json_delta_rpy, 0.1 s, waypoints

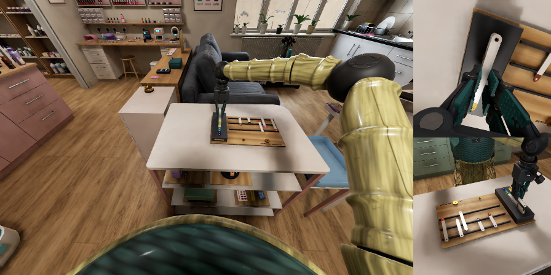R 810 119 105, -13 -3 -99, 20 -98 1, 13. Camera 129 21 578, 69 18 -70, 26 -97 0

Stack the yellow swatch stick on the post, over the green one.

{"arm": {"position": {"x": 0.1, "y": -0.1, "z": -4.0}, "rotation": {"roll": 0.3, "pitch": 0.2, "yaw": -0.2}, "grip": 0.06}}
